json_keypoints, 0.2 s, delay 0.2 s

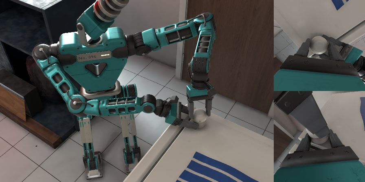R 435 381 19, 26 89 -38, 96 -28 0, 61. L 442 394 62, 31 -1 -95, 0 -100 1, 61. Camera 1207 51 966, -72 9 -69, 16 99 -4
{"right": {"points": [403.6, 273.9, 64.4, 396.1, 392.0, 19.4, 473.7, 369.2, 19.3]}, "left": {"points": [404.2, 395.3, 176.3, 441.7, 353.8, 62.7, 441.7, 434.3, 61.8]}}

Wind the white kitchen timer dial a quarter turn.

{"right": {"points": [403.8, 273.4, 64.6, 401.6, 390.0, 19.7, 468.7, 370.3, 19.6]}, "left": {"points": [404.5, 397.6, 176.5, 438.9, 359.5, 62.5, 442.8, 429.4, 61.8]}}
